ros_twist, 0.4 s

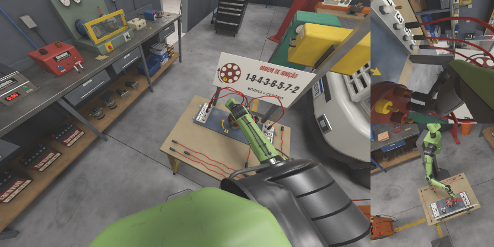R 537 -510 174, 19 -74 -64, 96 26 -2, 1, tips 15 36 124, 16 58 125, 7 44 73, -10 40 65. Base. Head -18 56. Camera 117 -22 799, 53 -17 -83, -31 -95 0

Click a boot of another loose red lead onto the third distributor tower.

twist: {linear: {x: -0.004, y: -0.005, z: -0.017}, angular: {x: 0.00, y: 0.00, z: 0.00}}
gripper: {position: 0.000}
thumb: {thumb_x: 0.002, thumb_y: 0.018, thumb_z: -0.009}
index: {index_x: 0.004, index_y: -0.015, index_z: -0.009}
middle: {middle_x: 0.000, middle_y: 0.000, middle_z: -0.007}
ring: {ring_x: 0.000, ring_y: 0.000, ring_z: -0.008}
cmd_vel: {linear: {x: 0.000, y: 0.000}, angular: {z: 0.000}}
head: {pan: 0.00, tilt: 0.00}
